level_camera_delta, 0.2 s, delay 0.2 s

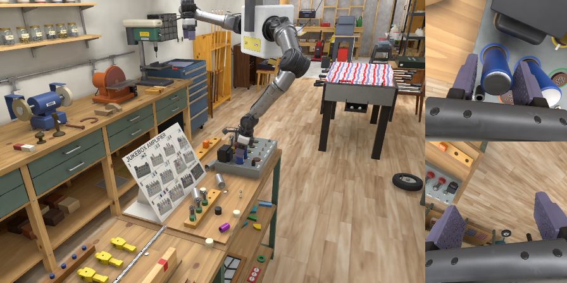R -143 180 1943, 0 100 0, -36 0 93, 94. L 119 679 1390, -24 97 6, 24 0 97, 48. Base. Camera 808, -1 41 91, 100 2 0

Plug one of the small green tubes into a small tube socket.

R500500500 L500461500 B500500500
